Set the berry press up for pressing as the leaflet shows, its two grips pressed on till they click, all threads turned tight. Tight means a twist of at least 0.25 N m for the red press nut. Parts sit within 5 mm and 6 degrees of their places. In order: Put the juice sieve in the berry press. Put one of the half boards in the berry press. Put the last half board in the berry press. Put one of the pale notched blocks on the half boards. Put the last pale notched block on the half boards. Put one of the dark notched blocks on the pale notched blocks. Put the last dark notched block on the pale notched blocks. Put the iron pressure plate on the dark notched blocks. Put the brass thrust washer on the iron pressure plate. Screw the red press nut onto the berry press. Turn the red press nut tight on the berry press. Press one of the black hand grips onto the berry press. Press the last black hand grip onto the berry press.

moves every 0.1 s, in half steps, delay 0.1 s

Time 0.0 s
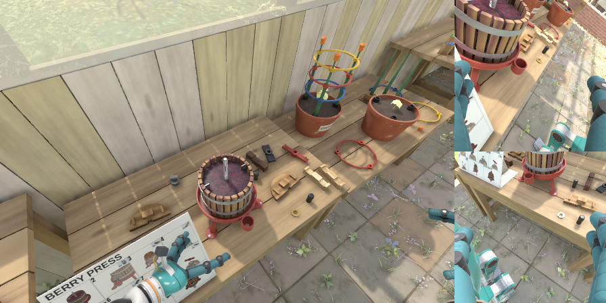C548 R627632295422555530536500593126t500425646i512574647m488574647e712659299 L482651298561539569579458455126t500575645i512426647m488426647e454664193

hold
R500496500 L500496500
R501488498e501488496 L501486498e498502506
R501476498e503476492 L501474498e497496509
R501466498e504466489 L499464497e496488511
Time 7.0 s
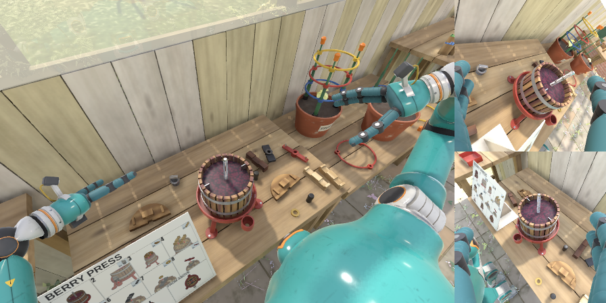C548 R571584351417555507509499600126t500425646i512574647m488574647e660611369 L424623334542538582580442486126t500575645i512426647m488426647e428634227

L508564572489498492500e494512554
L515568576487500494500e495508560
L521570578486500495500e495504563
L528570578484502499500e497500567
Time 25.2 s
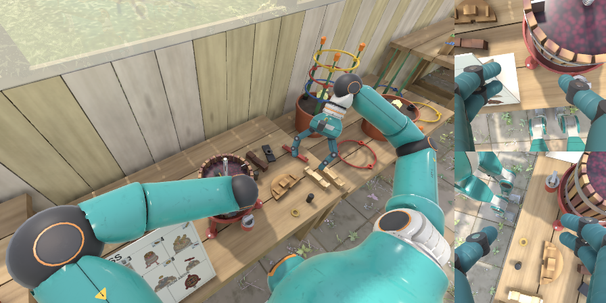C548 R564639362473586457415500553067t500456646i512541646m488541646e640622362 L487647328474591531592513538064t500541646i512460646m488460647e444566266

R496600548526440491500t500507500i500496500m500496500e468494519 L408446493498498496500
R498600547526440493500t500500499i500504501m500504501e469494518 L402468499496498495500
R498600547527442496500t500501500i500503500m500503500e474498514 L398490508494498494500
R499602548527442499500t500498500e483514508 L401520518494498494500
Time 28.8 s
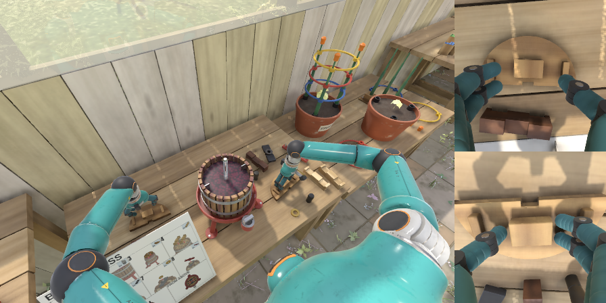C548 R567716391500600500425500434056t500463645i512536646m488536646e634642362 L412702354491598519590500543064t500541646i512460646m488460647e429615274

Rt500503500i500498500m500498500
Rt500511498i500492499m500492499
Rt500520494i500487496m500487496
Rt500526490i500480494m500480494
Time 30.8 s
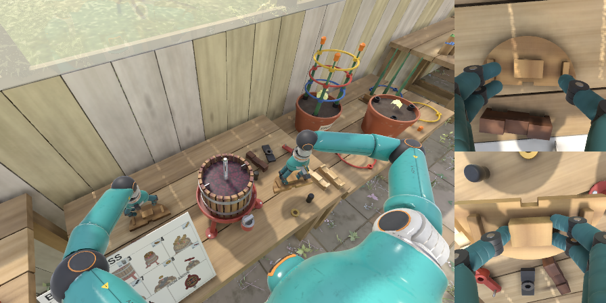C548 R568687377500600501401500484041t500471644i512529646m488529646e641628361 L412702354491598519590500543064t500541646i512460646m488460647e429615274

R504420445500566500500
R504422445500564500500
R502422446499564502500
R499426448499566502500
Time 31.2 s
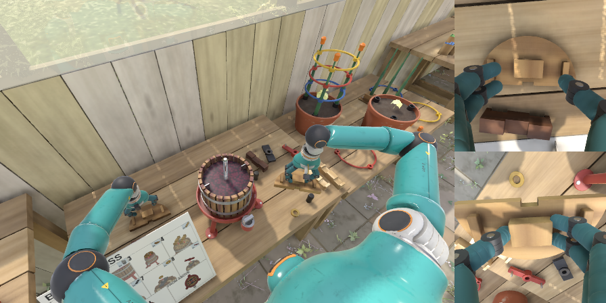C548 R568670365500600501405499532041t500471644i512529646m488529646e643619361 L412702354491598519590500543064t500541646i512460646m488460647e429615274

R494430452498566499500
R485436458498564499500
R477442463497564501500
R468450469500564500500e451486527
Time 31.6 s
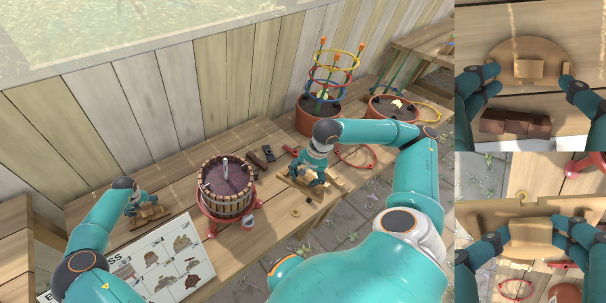C548 R566656356500600501431499572041t500471644i512529646m488529646e638615364 L412702354491598519590500543064t500541646i512460646m488460647e429615274

R459456475500566500500e443474527
R449464480500566500500e439466526
R442470485498566499500e433466525
R432476493498564499500e428472524
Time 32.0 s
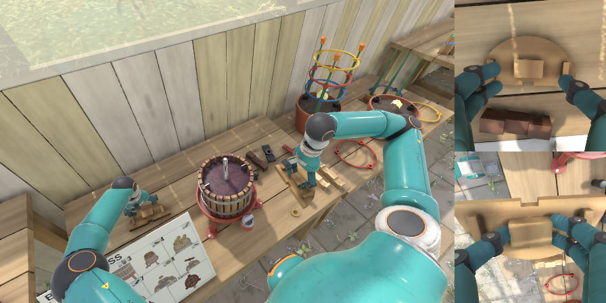C548 R555649351501600501473499596041t500471644i512529646m488529646e624609369 L412702354491598519590500543064t500541646i512460646m488460647e429615274

R423482499500564500500e423474521
R416490503500566500500e416482518
R411496507500566500500e417476512
R406498511500564500500e413480507
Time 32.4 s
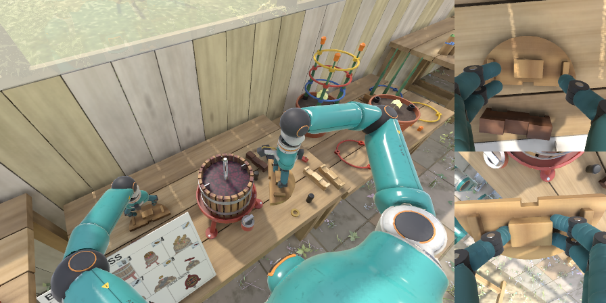C548 R538646352502600500521500598041t500471644i512529646m488529646e606604373 L412702354491598519590500543064t500541646i512460646m488460647e429615274

R405496513502564501500
R406500511500564500500
R406502511500564500500e416484492 L500502500
R410506512500560500500e425474486
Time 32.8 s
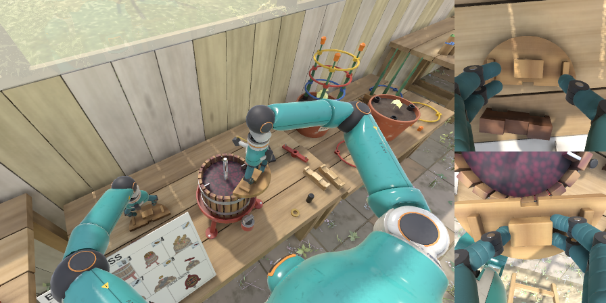C548 R517646355503600499563499577041t500471644i512529646m488529646e587601373 L412702354491598519590500543064t500541646i512460646m488460647e429615274

R420510511502554501500e435484485
R442518507502542501500
R463526504500526500500
R483516503501512503500
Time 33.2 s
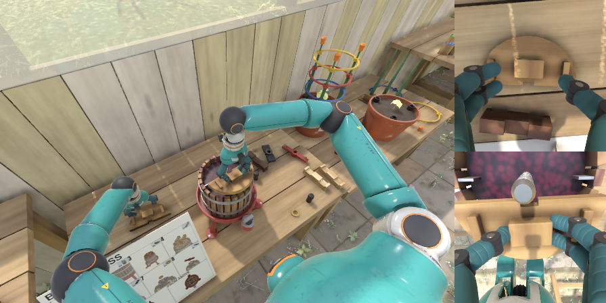C548 R504650357503600499584498554041t500471644i512529646m488529646e575600371 L412702354491598519590500543064t500541646i512460646m488460647e429615274

hold
hold
R500500500
hold
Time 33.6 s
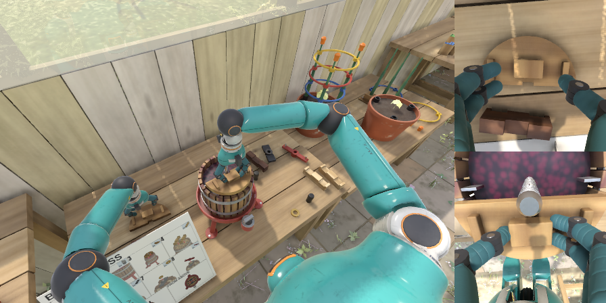C548 R503651357502600499585499552041t500471644i512529646m488529646e575601371 L412702354491598519590500543064t500541646i512460646m488460647e429615274

R498506506503498499500
R497510512503496499500
R496512509502496501500
R498508503
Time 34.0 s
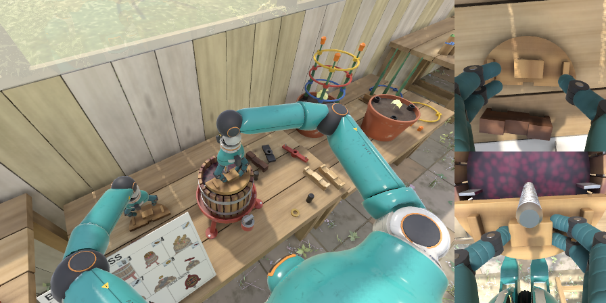C548 R503653359502600501584498554041t500471644i512529646m488529646e575602371 L412702354491598519590500543064t500541646i512460646m488460647e429615274

R500506500
R500508500
R500512500
R500514500
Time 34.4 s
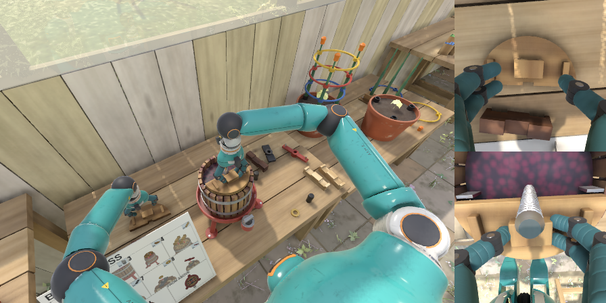C548 R503655359501600501584499554041t500471644i512529646m488529646e575603371 L412702354491598519590500543064t500541646i512460646m488460647e429615274

hold
R501502498
hold
hold
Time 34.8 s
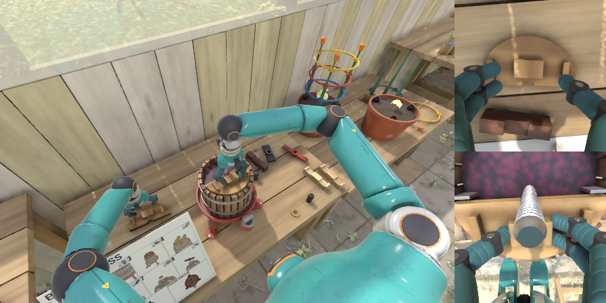C548 R503656359501600501584499554041t500471644i512529646m488529646e575604371 L412702354491598519590500543064t500541646i512460646m488460647e429615274

R502506501
R501514503
R499518502
R498516499
